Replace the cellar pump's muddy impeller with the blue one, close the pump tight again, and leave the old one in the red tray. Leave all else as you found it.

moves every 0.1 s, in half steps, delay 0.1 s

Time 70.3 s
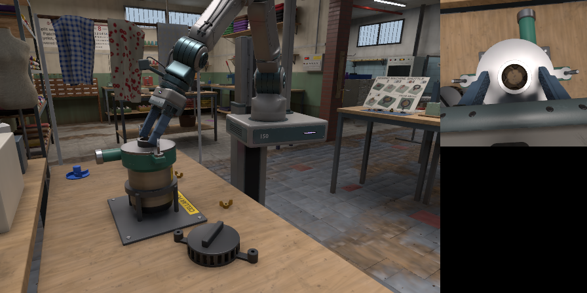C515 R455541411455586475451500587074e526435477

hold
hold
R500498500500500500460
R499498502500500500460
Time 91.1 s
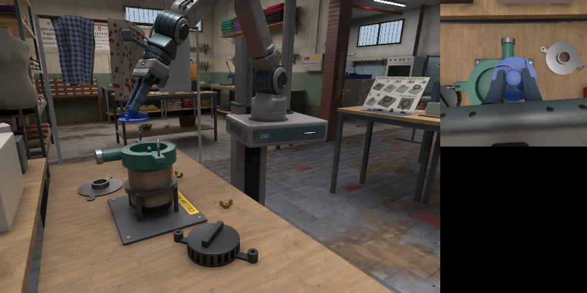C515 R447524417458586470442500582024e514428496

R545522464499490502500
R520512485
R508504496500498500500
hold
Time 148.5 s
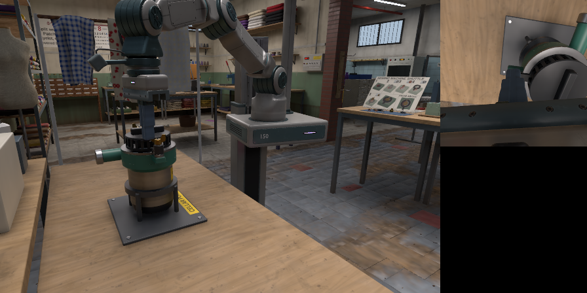C515 R461534391501600500432500573000e497461469

R536498542500486500500
R553500517501486498500
R554500487500484500500
R543500460500484500500
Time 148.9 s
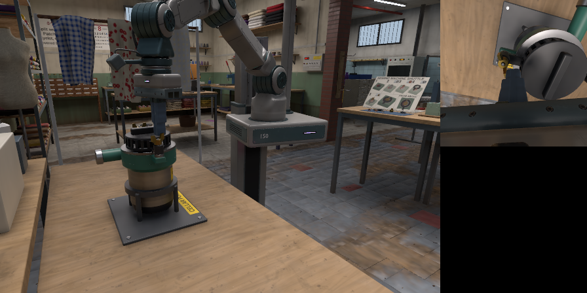C515 R468534398500600500425500566000e497452478

R517500447500486500500
R487500446500486500500
R461502463500486500500
R446500487500486500500
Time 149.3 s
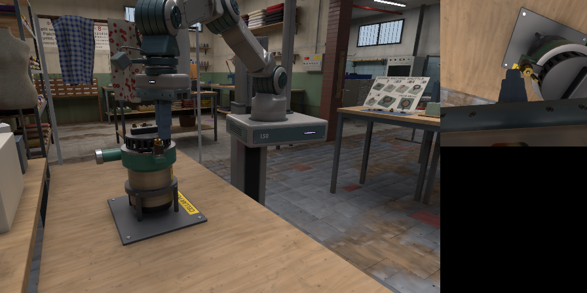C515 R468534388500600500417500556000e499460469

R446500518500486500500
R460500543500486500500
R489500555500486500500
R518498554500486500500
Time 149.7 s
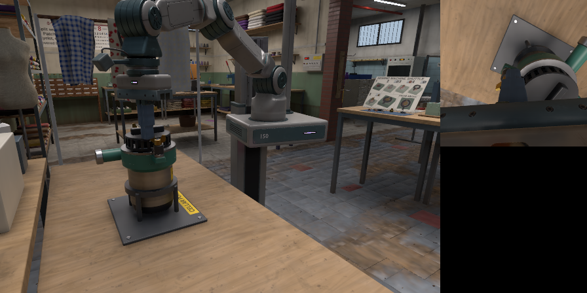C515 R461534392501600500413501549000e495461471

R544498535502486501500
R555498508502486501500
R550500479500484500500e512496492
R534500455500484500500e504524473
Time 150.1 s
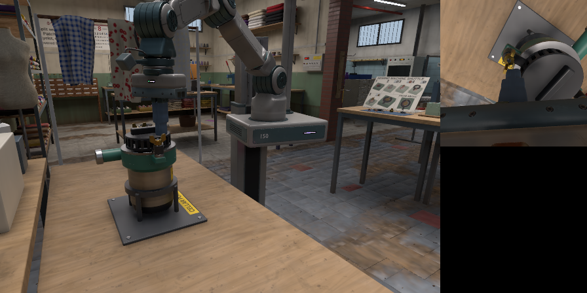C515 R468534398500600500409500540000e497452478

R511500452500486500500
R493502464501486498500
R488492483500488500500
R493476497
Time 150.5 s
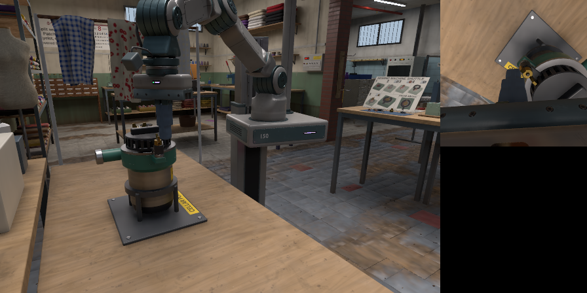C515 R470533390500600500404500530000e497458472

R495470506
R489480514
R481494518501500498530
R480498515
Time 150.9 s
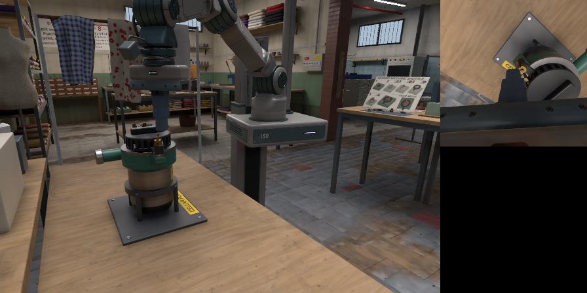C515 R468529391499600500404500529000e497456473

R488500508
R495500503
hold
hold
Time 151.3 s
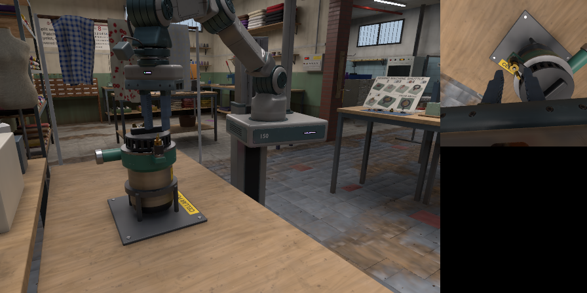C515 R466529393500600500404500529030e496456474

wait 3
R500510503500504500500
R500520503500506500500
R499528502
R500528500
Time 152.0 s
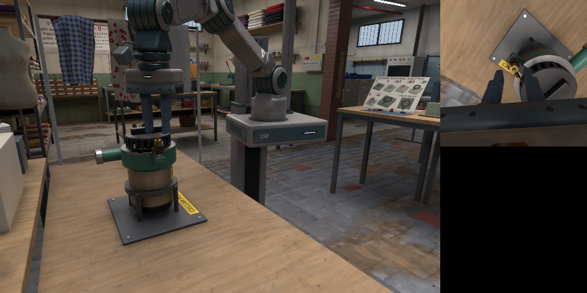C515 R466532393500600500405500531030e496457474

R500526500
R500520500
R500512500
R500504500499500502470
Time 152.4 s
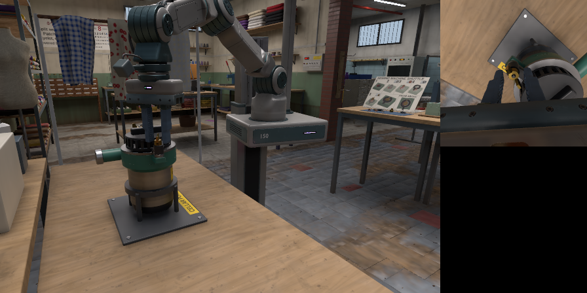C515 R466537393500600500405500531030e495458474

hold
hold
hold
R500500500500506500500
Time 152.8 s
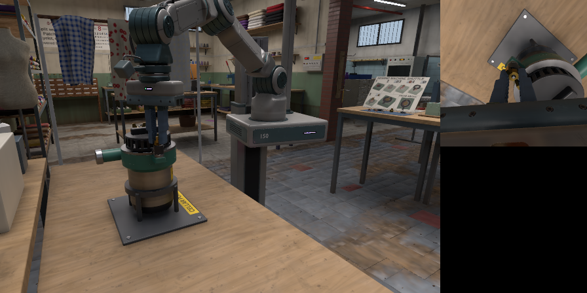C515 R466537393500600500405500531014e495458474

R500500500500528500500
R500498500498558499500
R500498500498586499500
R500498500499604502500
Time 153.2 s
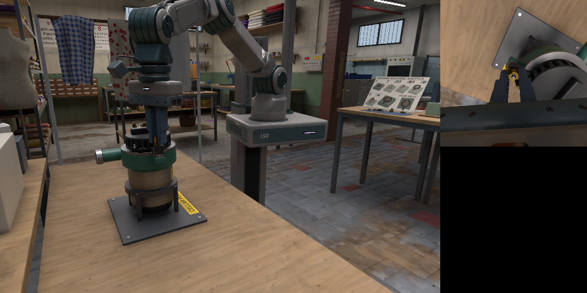C515 R466537393500600500417500556014e496457473

R500498500499604502500e516494493
R500498500499594502500
R500498500500576500500
R500498500500562500500
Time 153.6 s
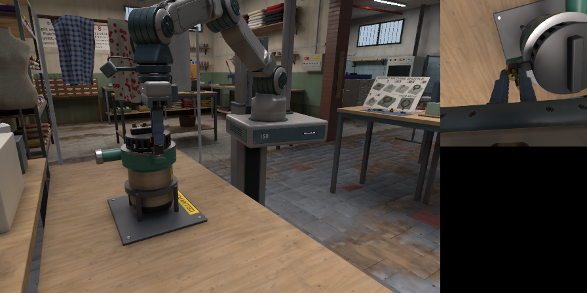C515 R466537393500600500471500596014e500456472

R500498500500548500500
R500498500499538502500
R500498500500522500500
R500498500500510500500
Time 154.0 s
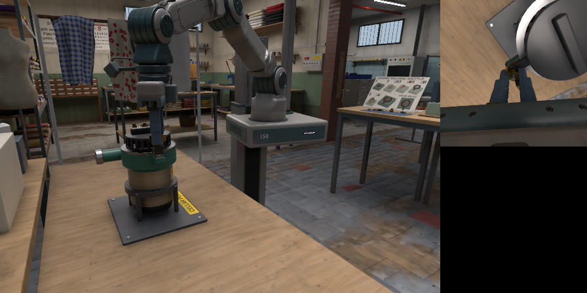C515 R466537393500600500502500600014e502456470

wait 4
R500496500
hold
hold
R500496500500502500516
hold
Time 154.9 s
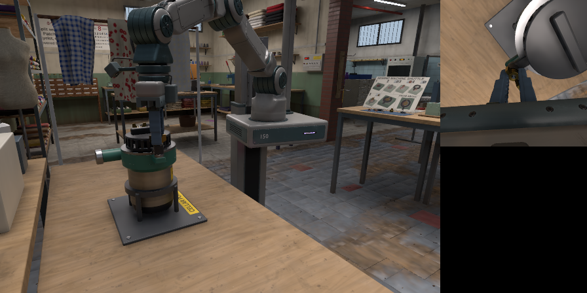C515 R466537393500600500502500600014e502456470

hold
hold
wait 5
R502502501
hold
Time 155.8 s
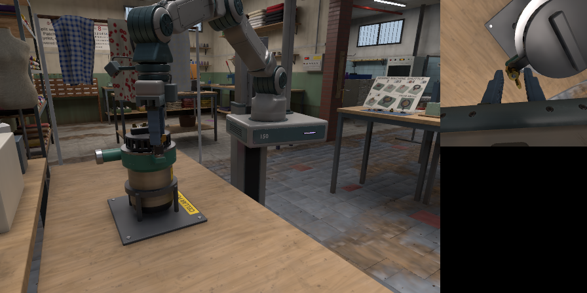C515 R466537393500600500503500600030e502456470

hold
hold
R500490500
R500476500
R502456504497496503500
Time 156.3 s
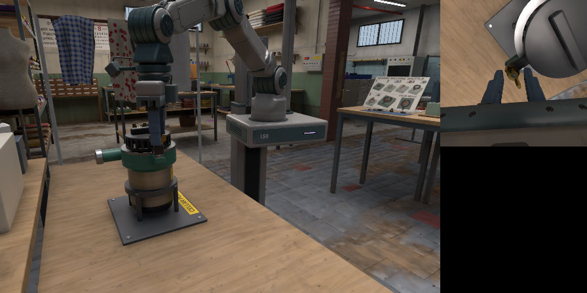C515 R466536393500600500503500600030e502455470

R507442511493488505500
R514434527484468513500
R523434542476450520540e527396594
R530436555472436529540
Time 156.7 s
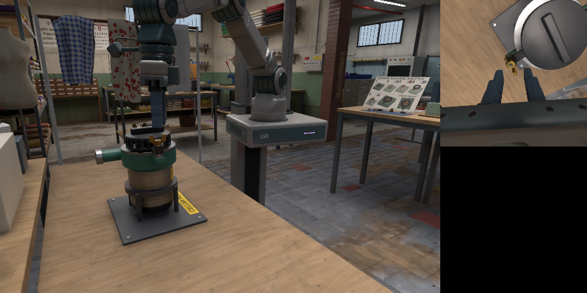C515 R468525396495600492488507599030e507441482

R535438559471430536540
R536442560473430543540
R536444557476434542500
R528458545484450536500
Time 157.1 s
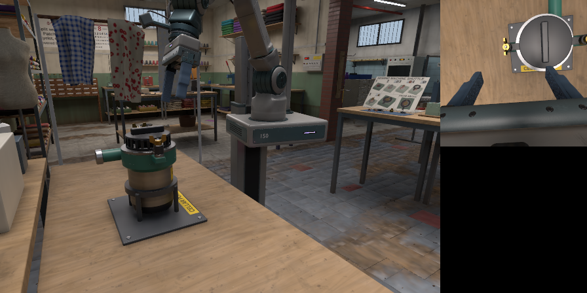C515 R474514407481593469446517583110e516425500

R517474529490468525500
R508488512496484512500
hold
R499500502500500500500
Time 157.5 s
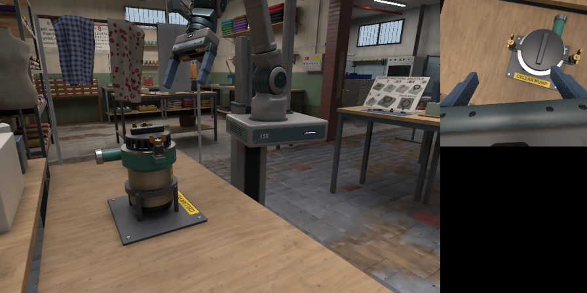C515 R478507414474585455424511564110e525418513

hold
hold
hold
hold
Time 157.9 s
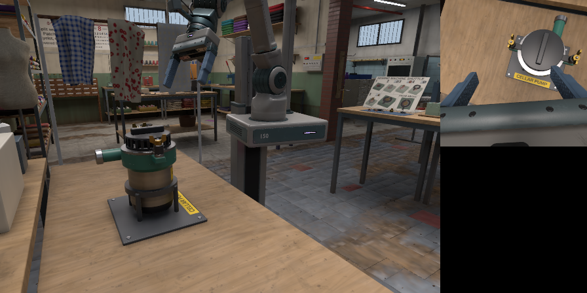C515 R478507414474585455424511564110e525418513

hold
hold
hold
hold
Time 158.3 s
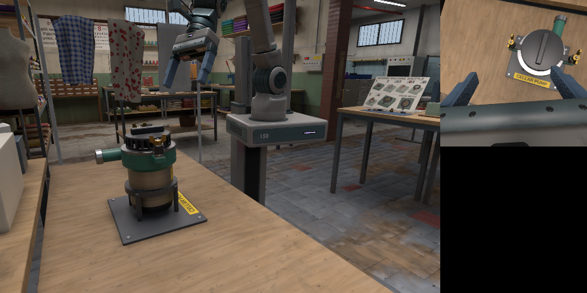C515 R478507414474585455424511564110e525418513

hold
hold
hold
hold
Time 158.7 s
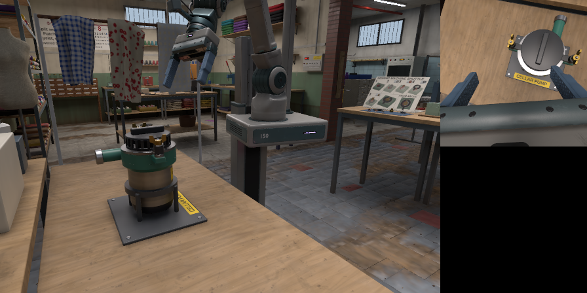C515 R478507414474585455424511564110e525418513

done
